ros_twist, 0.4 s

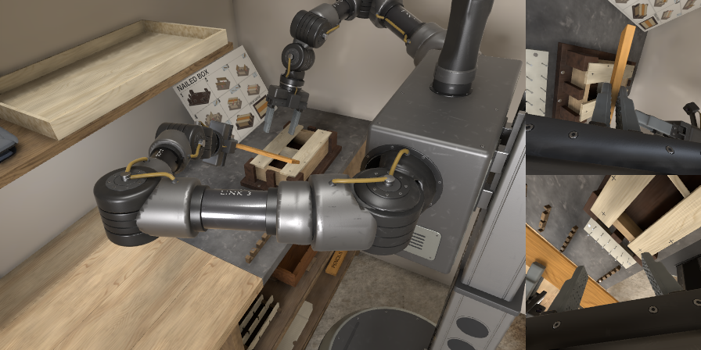R 491 -111 1011, 12 38 -92, -52 -76 -38, 73. L 568 17 1011, 20 -79 -57, 2 -58 81, 8. Base. Camera -36 672 1589, 48 -62 -62, -83 -56 -9

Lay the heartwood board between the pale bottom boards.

right_twist: {linear: {x: 0.025, y: 0.066, z: 0.059}, angular: {x: 0.21, y: -0.18, z: 0.62}}
right_gripper: {position: 0.073}
left_twist: {linear: {x: -0.001, y: -0.001, z: 0.001}, angular: {x: -0.01, y: -0.01, z: 0.00}}
left_gripper: {position: 0.000}
cmd_vel: {linear: {x: 0.000, y: 0.000}, angular: {z: 0.000}}
